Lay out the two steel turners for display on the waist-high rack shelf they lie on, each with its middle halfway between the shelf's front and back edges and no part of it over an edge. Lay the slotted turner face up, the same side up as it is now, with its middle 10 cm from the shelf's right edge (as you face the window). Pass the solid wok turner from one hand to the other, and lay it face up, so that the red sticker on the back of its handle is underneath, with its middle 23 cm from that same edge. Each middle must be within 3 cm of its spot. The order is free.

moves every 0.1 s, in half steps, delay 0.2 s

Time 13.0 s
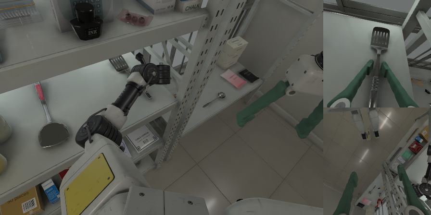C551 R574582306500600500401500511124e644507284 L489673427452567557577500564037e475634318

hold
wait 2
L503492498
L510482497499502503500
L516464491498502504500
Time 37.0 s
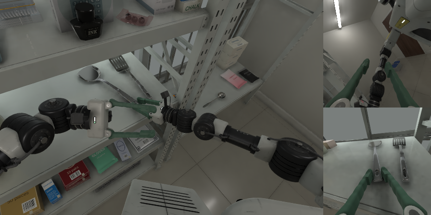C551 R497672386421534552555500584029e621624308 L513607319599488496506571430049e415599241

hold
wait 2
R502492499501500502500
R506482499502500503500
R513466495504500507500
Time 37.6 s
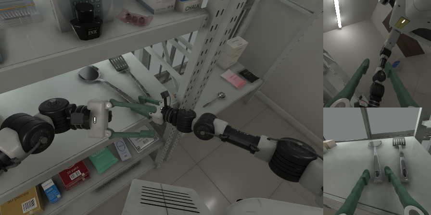C551 R497672386421534552555500584047e621624308 L513607319599488496506571430049e415599241

R523456487505498509500
R536450470505496509500
R547452454505496509540 L500500500500500500540
R554458438502496508540 L500500500500500500540
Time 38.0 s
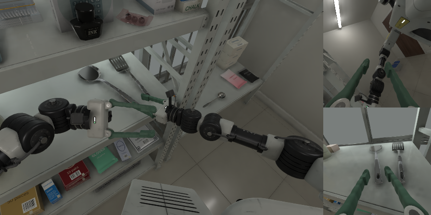C551 R500664384420529552554500584047e628625311 L513607319599488496506571430049e415599241

R560462428501494506540 L502500499500500500540
R565466421500494504540 L502500499500500500540
R566470418499494503540 L500500500500500500540
R556476426498496501540 L500500500500500500540
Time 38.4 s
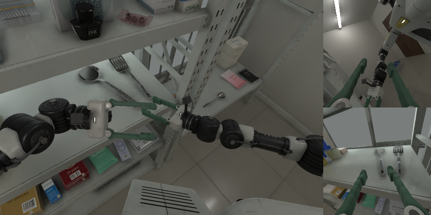C551 R513655370417524550552501585072e649626315 L513607319599488496506571430072e415599241

R546482439500496500534 L500500500500500500530
R532488456
R522494474
R509498488
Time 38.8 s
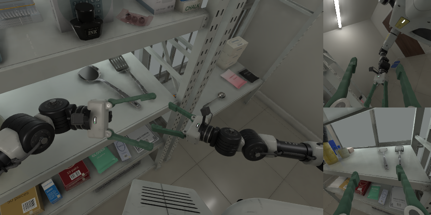C551 R524651355416524548550502587122e666626314 L513607319599488496506571430124e415599241

R502500496
hold
hold
hold
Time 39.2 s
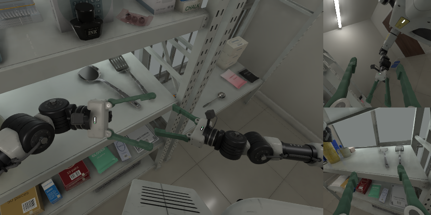C551 R526650353416524548550502587124e670626313 L513607319599488496506571430124e415599241

hold
hold
hold
hold
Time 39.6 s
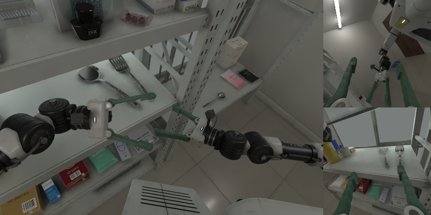C551 R526650353415524548550502587124e670626313 L513607319599488496506571430124e415599241

hold
hold
hold
hold
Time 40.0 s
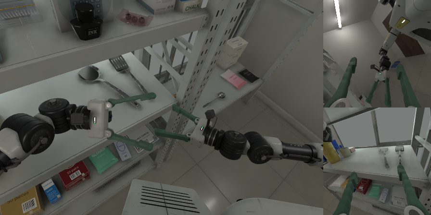C551 R526650353415524548550502587124e670626313 L513607319599488496506571430124e415599241

done
